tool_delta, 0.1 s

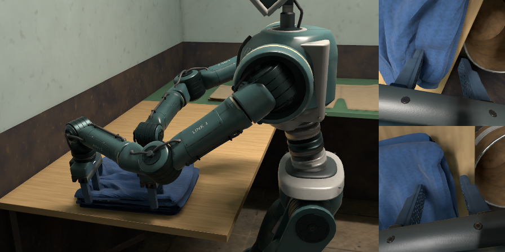R -111 629 1204, 4 98 17, -23 17 -96, 51. L -302 627 1242, 4 99 16, -22 16 -96, 51. Base. Camera 1489, -1 33 94, 100 3 0

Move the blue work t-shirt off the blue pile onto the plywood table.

R500501504500500500500 L500501503500500500500
